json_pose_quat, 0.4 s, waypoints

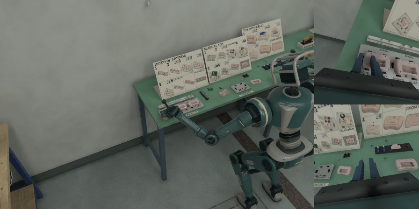R 472 -358 972, 82 13 -56, 15 -99 -1, 16. L 490 630 859, 73 2 -68, 3 -100 1, 23. Base. Camera -792 1158 2242, 68 -25 -68, -40 -92 -6
{"right": {"position": [0.472, -0.358, 0.972], "rotation": [0.042, -0.881, -0.064, -0.468], "gripper": 0.016}, "left": {"position": [0.490, 0.630, 0.859], "rotation": [0.003, -0.917, -0.014, -0.398], "gripper": 0.023}, "base": [0.000, 0.000, 0.000]}

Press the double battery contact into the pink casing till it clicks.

{"right": {"position": [0.473, -0.356, 0.972], "rotation": [0.041, -0.881, -0.064, -0.467]}, "left": {"position": [0.491, 0.629, 0.867], "rotation": [-0.014, -0.924, -0.021, -0.380], "gripper": 0.022}}
